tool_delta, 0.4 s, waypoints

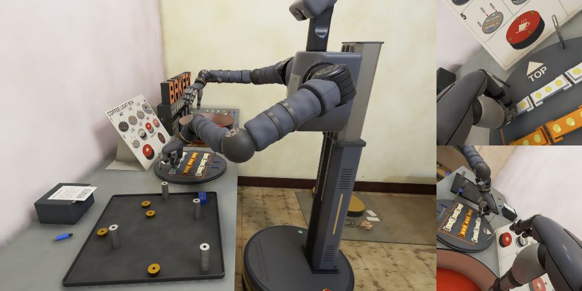R -126 294 1308, -15 90 -41, -30 -44 -85, 96, tips 15 -12 123, 21 106 124, 4 106 125, -13 107 122, -28 104 102. L -185 466 939, -3 100 0, 99 3 -13, 0, tips 14 -39 124, 17 -49 125, 6 -44 68, -10 -41 60, -22 -40 54. Base. Camera 504, 0 37 93, 100 0 0

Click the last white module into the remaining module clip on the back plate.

R497500502502501500500t500500500i500500500m500500500r500500500l500500500 L498501467498500500514t501517500i498478500m500500506r500501505l500500503 B500500500
